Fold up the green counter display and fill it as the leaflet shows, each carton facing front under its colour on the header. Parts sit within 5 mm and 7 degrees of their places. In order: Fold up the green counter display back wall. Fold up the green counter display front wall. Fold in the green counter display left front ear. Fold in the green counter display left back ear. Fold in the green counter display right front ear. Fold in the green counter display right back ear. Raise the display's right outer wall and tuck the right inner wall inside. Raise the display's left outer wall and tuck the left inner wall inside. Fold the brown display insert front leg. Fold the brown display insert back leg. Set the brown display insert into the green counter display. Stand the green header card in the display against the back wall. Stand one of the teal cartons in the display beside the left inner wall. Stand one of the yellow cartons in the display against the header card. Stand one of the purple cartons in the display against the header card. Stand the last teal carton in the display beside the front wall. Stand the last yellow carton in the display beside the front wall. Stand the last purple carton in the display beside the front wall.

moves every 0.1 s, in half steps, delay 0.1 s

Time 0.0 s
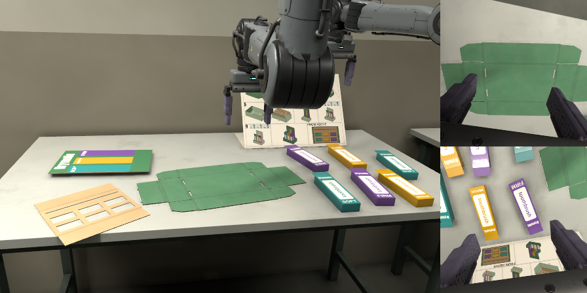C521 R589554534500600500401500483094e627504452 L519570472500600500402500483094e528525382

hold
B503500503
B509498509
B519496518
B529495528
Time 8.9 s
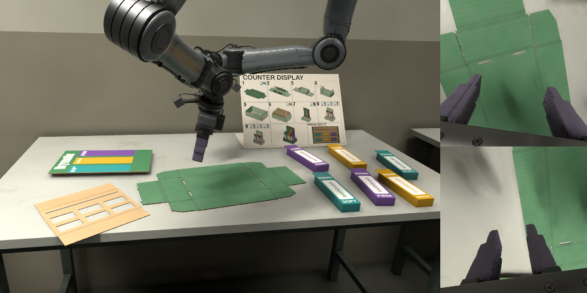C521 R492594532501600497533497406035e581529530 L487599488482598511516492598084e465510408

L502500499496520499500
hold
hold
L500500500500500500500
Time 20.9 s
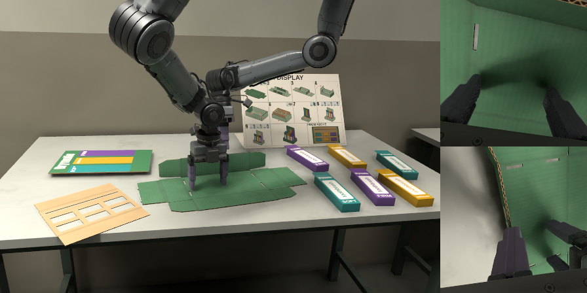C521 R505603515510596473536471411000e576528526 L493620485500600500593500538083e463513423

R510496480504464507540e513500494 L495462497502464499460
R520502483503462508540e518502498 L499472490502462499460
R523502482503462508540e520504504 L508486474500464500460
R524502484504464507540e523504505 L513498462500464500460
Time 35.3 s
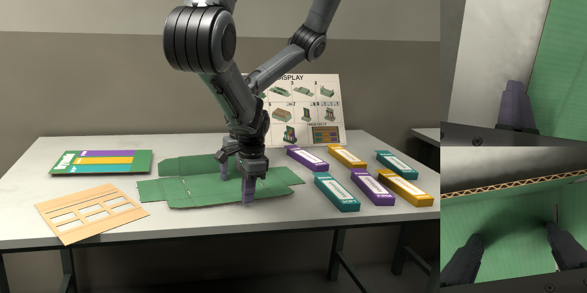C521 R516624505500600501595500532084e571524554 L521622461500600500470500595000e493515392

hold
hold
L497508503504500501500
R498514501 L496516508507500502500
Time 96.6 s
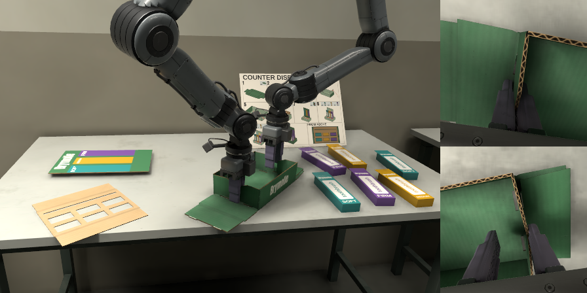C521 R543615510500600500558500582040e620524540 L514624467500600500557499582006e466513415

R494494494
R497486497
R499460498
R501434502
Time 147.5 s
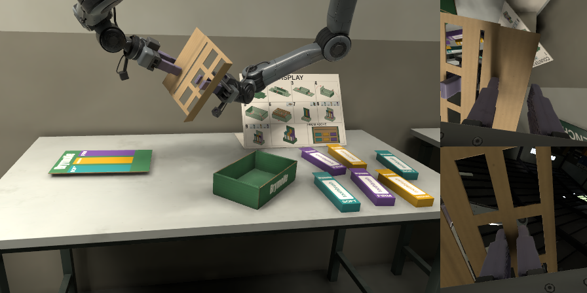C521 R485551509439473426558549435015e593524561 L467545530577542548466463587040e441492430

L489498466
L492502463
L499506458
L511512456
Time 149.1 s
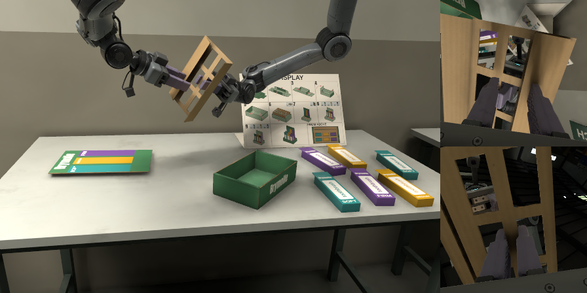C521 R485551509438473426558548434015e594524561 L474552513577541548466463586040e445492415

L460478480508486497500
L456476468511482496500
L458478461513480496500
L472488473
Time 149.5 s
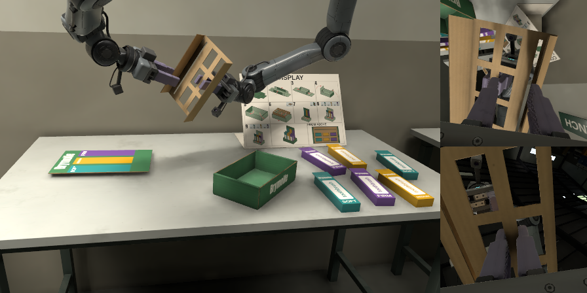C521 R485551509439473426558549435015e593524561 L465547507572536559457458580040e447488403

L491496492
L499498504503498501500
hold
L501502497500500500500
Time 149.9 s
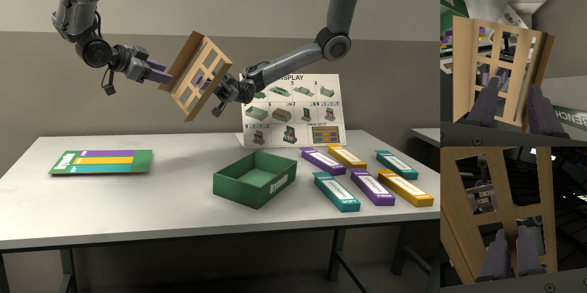C521 R485551509439473426558549434015e593524561 L462546505570534563453456577040e447488401

L500500500
R502502499502500499500 L501502497498500501540
R514514491508500493500 L513520483487498504500
R528526482514502485500 L529538467475494508500
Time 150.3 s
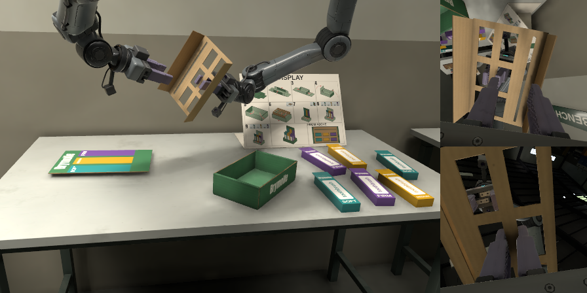C521 R485551508438475425558549435015e595524561 L463547505570536562453457577040e448487400

R540534476518502477500 L538548456468492511500
R546540474522502472500 L539550451466490513500
R543540477524502471500 L539550451467490515500
R543538477522502470500 L540552449466490513500
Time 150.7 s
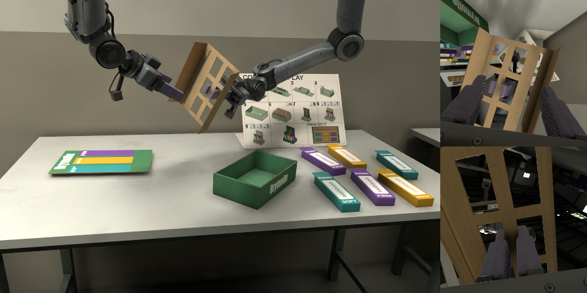C521 R494559503435498424566547441015e608523560 L471557495562556555451472583080e451484392

R539536479522504470500 L538550449466488513500
R537534479522504470500 L536550450467486515500
R536532482522504470500e537492485 L538550449468486517500
R535532484522506470500e533492485 L536550450468486517500
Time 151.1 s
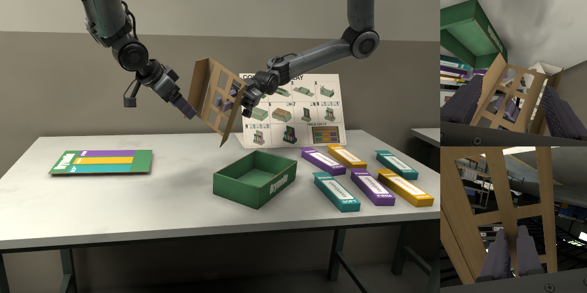C521 R503567499435525428575539447015e618520558 L479569484550575544445488583080e453482387

R533530485521506468500 L538550449470484518500
R531528485521506468500 L538548449470484518500
R531526485519506468500 L535548448470484518500
R530526488519506468500 L535548448473482520500
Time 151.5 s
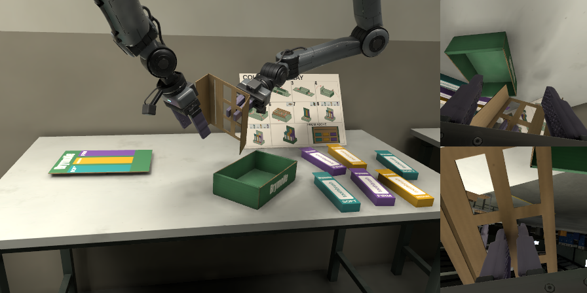C521 R510574495441551437581529448015e622519556 L488579472534589530437499577080e457484385

R530526488521504468500 L535546448473482521500
R532524487521504468500 L535546448473482521500
R530524488522506470500 L536548450473482521500
R530524488522506470500 L536546450476482523500
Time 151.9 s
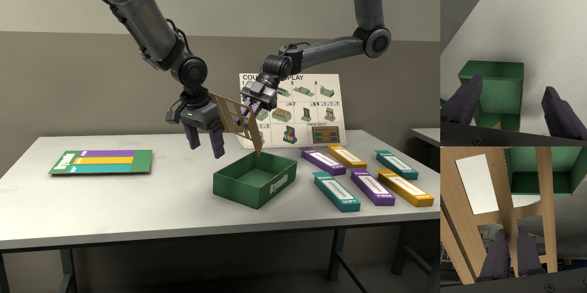C521 R517579493454573449584517448015e621521553 L495590461516598514426503567080e463491385

R532524487521506468500 L532540451478482522500
R530522488521504468500 L526532458481486519500
R532524487522504470500 L514518479489492512500
R534524487522504470500 L502506493
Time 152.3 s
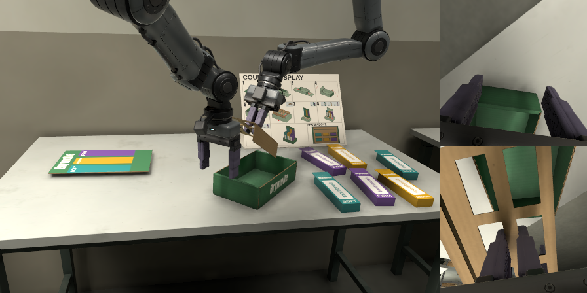C521 R524584490472589463584505447015e617524547 L502598451501600500419501558080e469496384

R535524486523504469500 L499500498500500500500
R534524487523502469500
R535524486523502469500
R535524484522502472500
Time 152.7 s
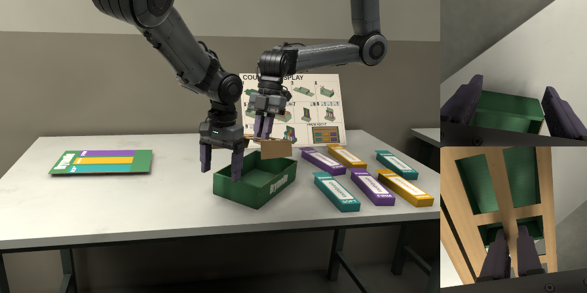C521 R532590487493598480583495444015e612527534 L502598451500600499418500558080e469496384

R529520486520500479500
R520514491514500485500
R511506496506500492500
R506502498501500497500
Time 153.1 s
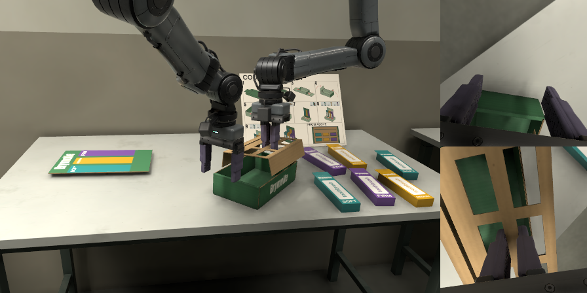C521 R537593485507599492581490443015e609528529 L502598451500600500418500558080e469496384

hold
hold
R499516503500498494500 L514510523
R501530504499496485500 L528520546502498499500
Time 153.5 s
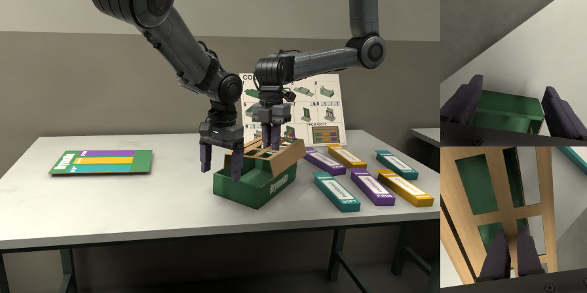C521 R538594485508599493581489443015e608528528 L502598452500600499418500558080e470498385

R503530503 L535524556
R502524499 L533526548
R501516502 L526526540
L518526528
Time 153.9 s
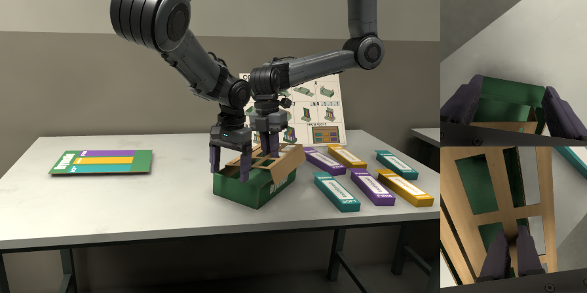C521 R538600485514599493581484444015e605528527 L510604463501600500418500557080e476508393

L510522511
R499500498 L503518503
R495504504 L501514502
R488506508 L498510501
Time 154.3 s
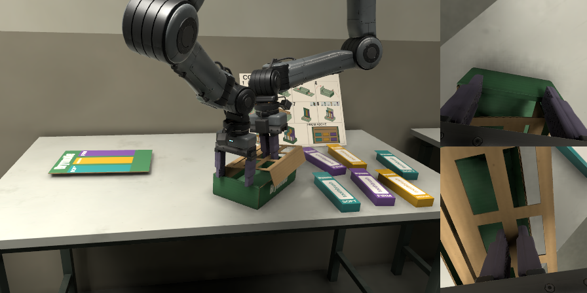C521 R538600485514599493581484444015e605528528 L512608465500600500418500557079e477510396

R478504516
R468502523
R465500528
R468500523 L498510501
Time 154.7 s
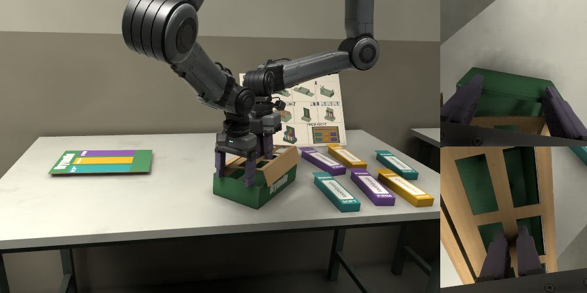C521 R532601489514599492581484444015e601529526 L512608465501600501418500557079e477510396

R480502515503500501500
R490504508504500505500
R497512503508502510500
R499522503511502515500
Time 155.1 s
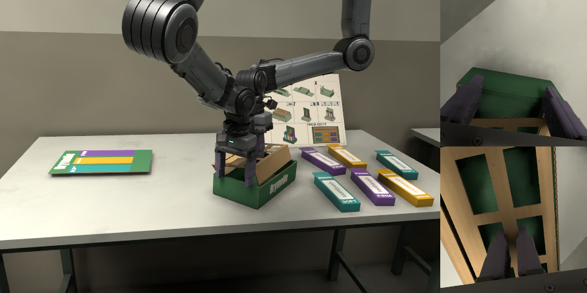C521 R528602491512599494582487444015e598529531 L512608465501600501418500557079e477510396

R504522501509500514500
R511518496506500506500
R522514489
R528512484
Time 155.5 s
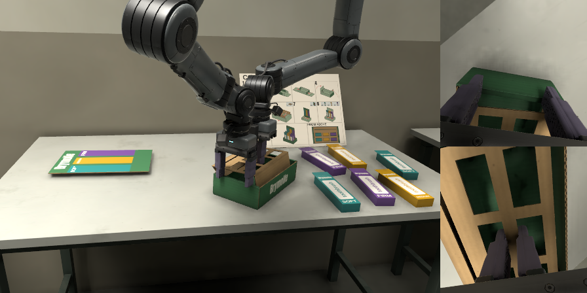C521 R530607490503600500582498443015e595529542 L512608465501600501418500557079e477510396

R522514489500500500500
R509518495
R502524499
R501528497
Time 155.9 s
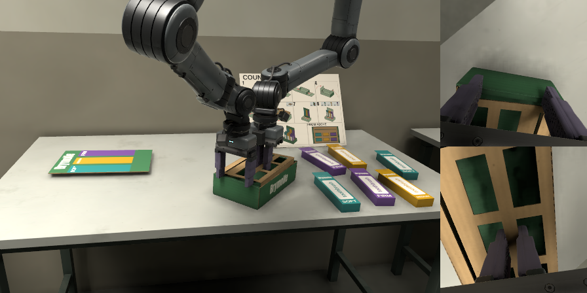C521 R533610488503600501582498443015e594528544 L512608465501600501418500557079e477510396

R500522500
R500516500
R502512499
R500510500
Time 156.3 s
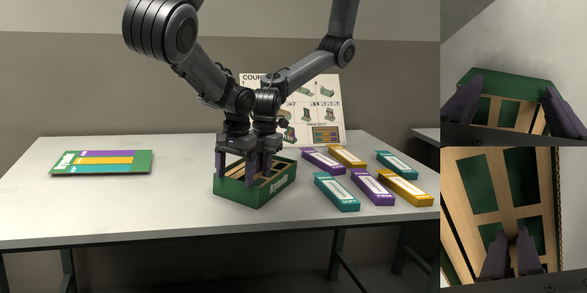C521 R533615488502600500582498443015e592528545 L512608465501600501418500557079e477510396

hold
hold
R500502500499500498517
hold
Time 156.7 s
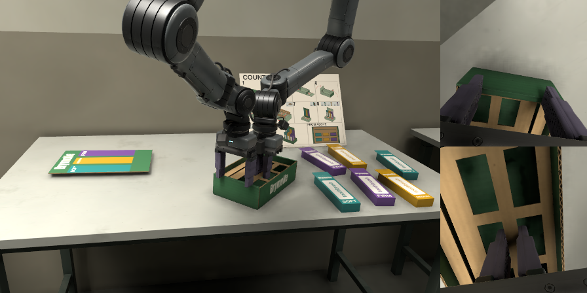C521 R533615488503600500582498443015e591528545 L512608465501600501418500557079e477510396

hold
hold
hold
hold
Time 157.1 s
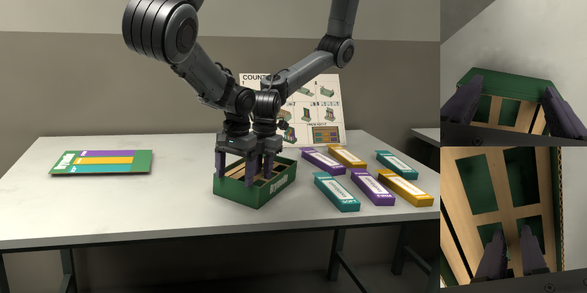C521 R533616488503600500582498443032e591528545 L512608465501600501418500557079e477510396

hold
hold
R503498501
R501486502
R501468502 L498506501
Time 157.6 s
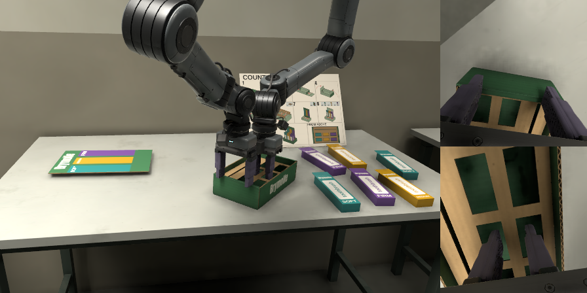C521 R533614488503600500582497443032e592529544 L512608465501600501418500557079e477510396

R500436500 L498480501
R500412500 L497456497501500502500
R500412500 L487454481505500509500e464464480
R500422500 L472464461509500514500
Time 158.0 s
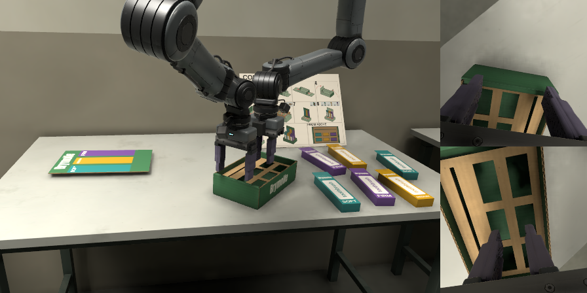C521 R533598488503600500582497443032e601529538 L511601464498600502418497557080e474507393

R498432501503500501500 L455464441509500514500
R498444501 L449458428508500510500
R500468500 L445456430502500499500
R500490500 L443460437494500489500
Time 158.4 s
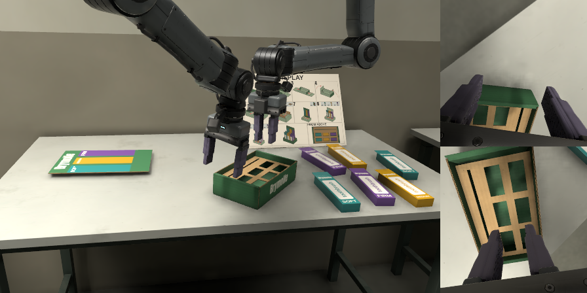C521 R533586488503600500582498443032e607528532 L500592450492599507418489557080e461488384

L451468455489500487500
L467478471490500489500
L484490484493500492500
hold
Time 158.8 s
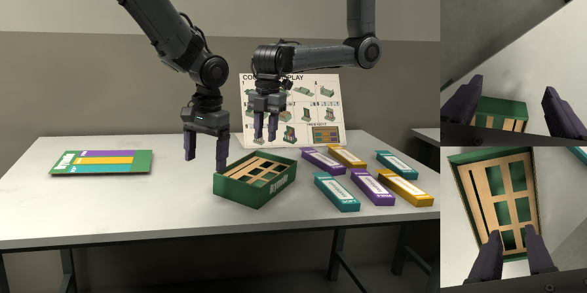C521 R533586488503600501582498443032e607528532 L492587442500600501418500557080e457479381

L498500501
hold
hold
hold
B497501494
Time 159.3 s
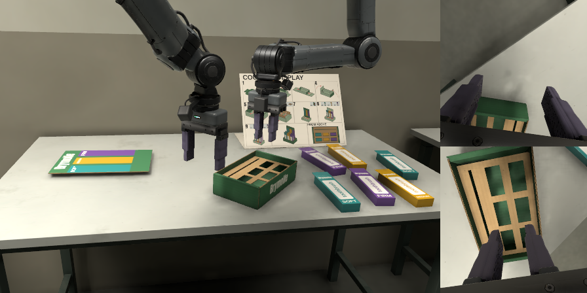C521 R533586488503600501582498443032e607528532 L492587442500600500418500557080e457479381

B491504482
B484507469
B478509458
B473511449
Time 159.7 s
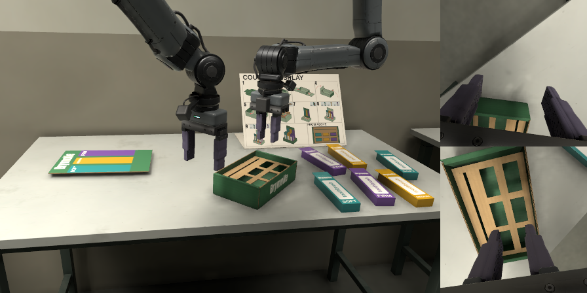C521 R536586485503600500578498438032e614528521 L492587442500600500422500563080e452479384

B468514440
B465516432
B463517428
B462518425
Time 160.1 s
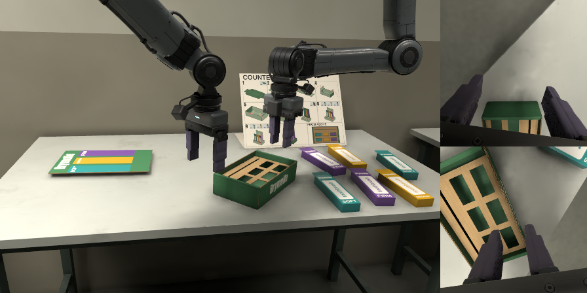C521 R544586475503600500565498424032e628528494 L493587441500600500435500576080e442479392

B461518425
B462517426
B464516430
B467515436
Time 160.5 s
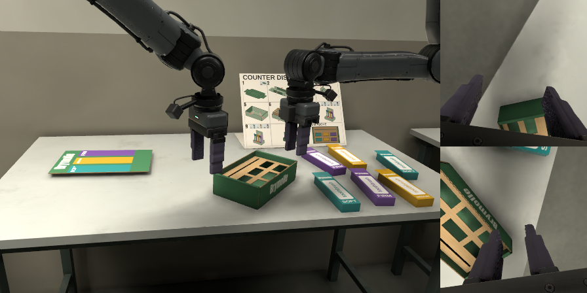C521 R552586461503600499546498411032e638528461 L494587440500600500454500589080e433479404

B471513443
B476511453
B481508464
B487505475
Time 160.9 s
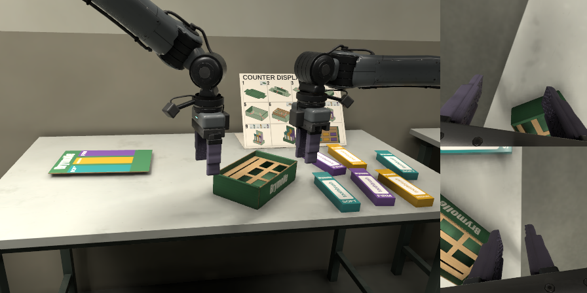C521 R554586450503600499531498405032e639528438 L494587439500600500470500595080e429479412

B494502487
hold
hold
hold
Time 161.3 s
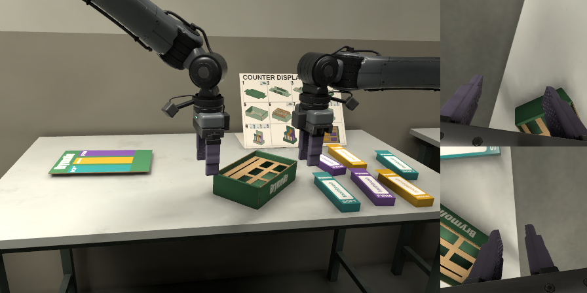C521 R555586448503600499527498404032e639528435 L494587439500600500473500596080e428479414

hold
hold
hold
R500504500 L500504500
R500516500e500516500 L500516500e500516500
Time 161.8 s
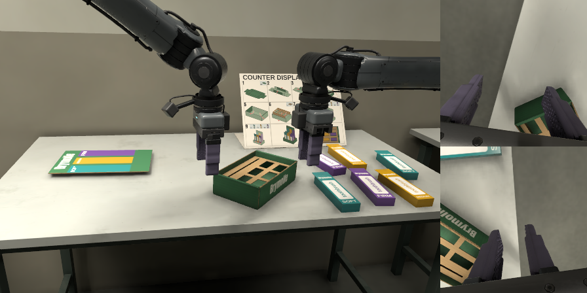C521 R555586448503600499527498404032e639528435 L494587439500600500473500596080e428479414

R500532500e501534498 L500532500e500534500
R502544501e500544500 L501544498e500544500
R500552500e500542507 L500552500e503548499
R500548500e500540507 L499548502e503544499
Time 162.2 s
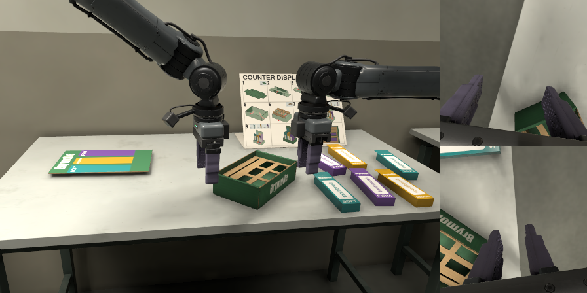C521 R555594448503600499527498404032e639536436 L494595439500600500473500596080e429488414

R500540500e502540501 L500540500e500540500
R500540500e500540500 L500540500e500540500
R500540500e498540499 L500540500e500540500
R499538502e498540499 L500538500e500538500
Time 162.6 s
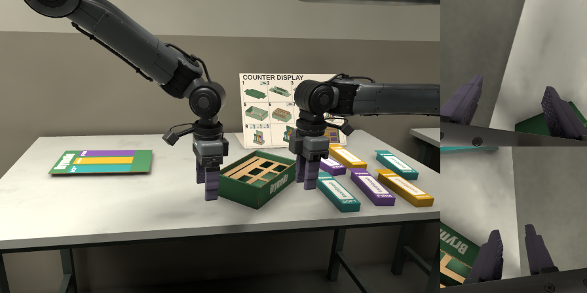C521 R555604448503600499527498404032e639545436 L494605439500600500473500596080e429497414

R500536500e501540498 L500536500e500538500
R500530500e500540493 L500530500e497536501
R500518500e499528490 L500518500e497524501
hold
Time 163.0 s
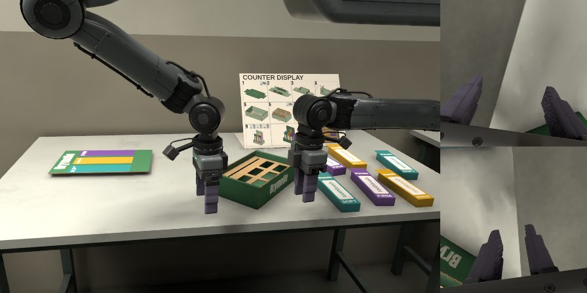C521 R555611448503600499527498404032e639553435 L494612439501600500473500596080e428504414

hold
hold
hold
R502502501502500501494 L496500502502500501495
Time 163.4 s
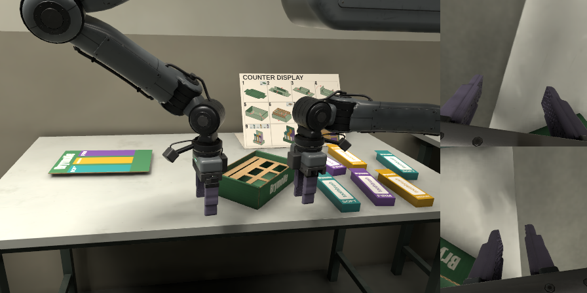C521 R555611448503600499527498404032e639553435 L494612439500600500473500596080e428504414

R505508503507494511500 L467500522513502501500
R509514508512490522500 L436498542525504502500
R515514517514486523500 L418496552530504505500
R517508522514484523494 L413494556532504506495
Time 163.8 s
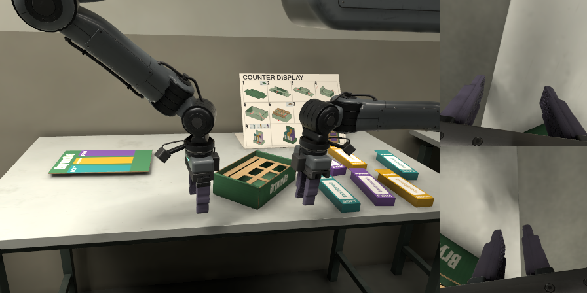C521 R556613449492600506532508406026e649551455 L485612445499599512475488596075e425494411

R521502530511480524500e544446660 L409494558535504505500
R523496545508476524494e541430646 L404494563536504506495
R522486563506470520500e543432605 L401492563538504507500
R517476582502466515496e548444563 L399492564539504506495
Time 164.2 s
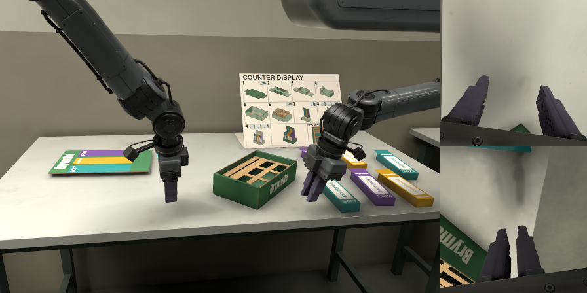C521 R560613458473596511545522413014e657538485 L465611458496593537478463590065e423486409

R503472589494466510500e532458544 L400490562538504507500
R493472597488466504497e502464549 L401490563538504507500
R486474602484468499500e473466561 L401490563538504507500
R479478600481470497497e455466568 L400490562537502509500
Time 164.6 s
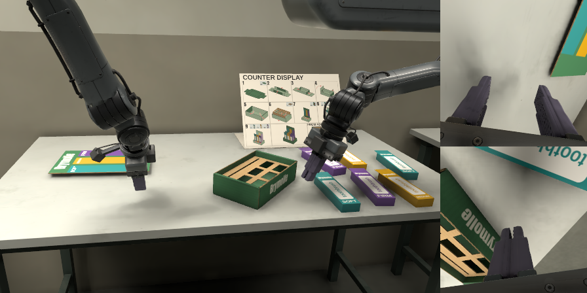C521 R561607478466594498564522426003e659529496 L443609472493578562484438577060e423486408

R472480598477474495500 L401490560537502509500
R465484596475476494500e420460568 L402488559537502509500
R462488590475478494500e411460562 L402488559537502509500
R464492576478482493500 L402488559537502509500
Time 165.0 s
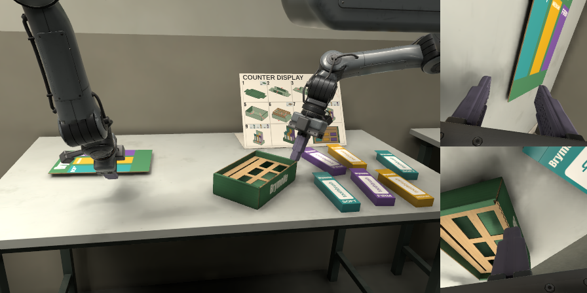C521 R554603500471593476578508438000e643521511 L421606485490558581490418557060e426496409

R474494550484490495500 L409490554533502507500
L421490547529500506500
R502502501498498499500 L448494531520500506500
L479500511
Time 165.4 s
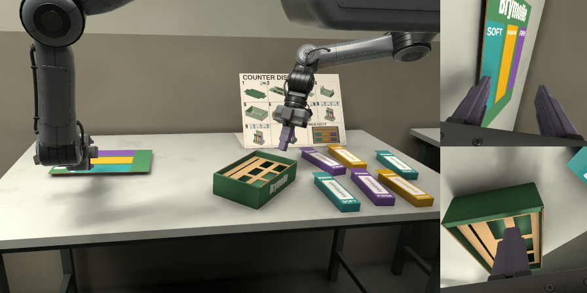C521 R550601508476591465582500443000e634518514 L402604497489536593495407536060e432511412

L494500501502498501500
R497500501
hold
hold
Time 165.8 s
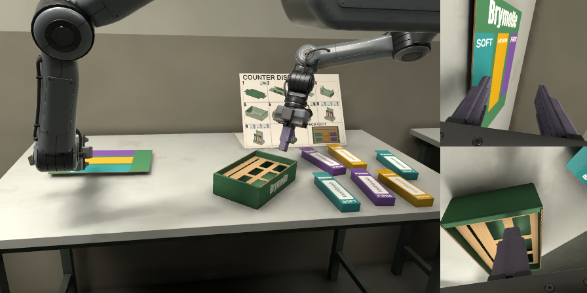C521 R550602509476591465582500443000e634518514 L401604497488534593496406534060e432511413

hold
R502500501
hold
hold
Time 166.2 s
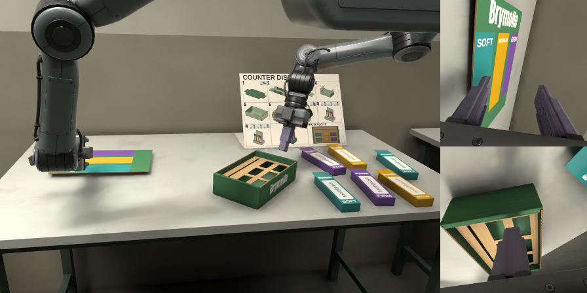C521 R550602509476591465582500443000e634518514 L401604497488534593496406534060e432511413

hold
L494538506
L489570510
L499558513
L499528513
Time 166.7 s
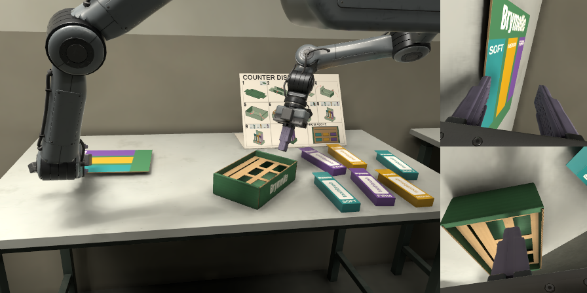C521 R550602509476591465582500443000e634518514 L400613498489534593496406534060e440524417

L493510515
L494506517
L497504519
L501502517
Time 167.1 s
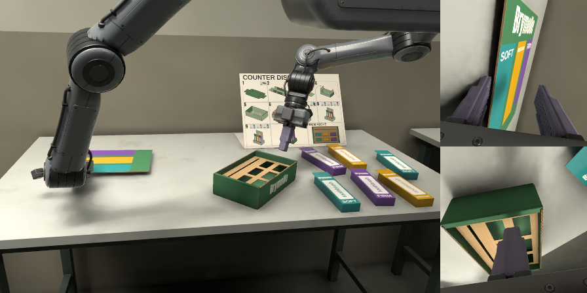C521 R550602509476591465582500443000e634518514 L399615502488534593496406534059e443527420

L501500513
L501500510500500500494
hold
hold
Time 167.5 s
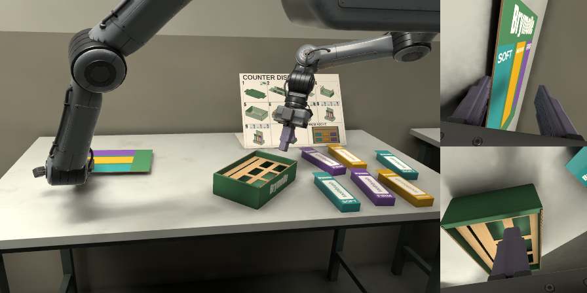C521 R550602509476591465582500443000e634518514 L399615504489535593496406534059e442527421

hold
hold
L501500498500500500494
hold
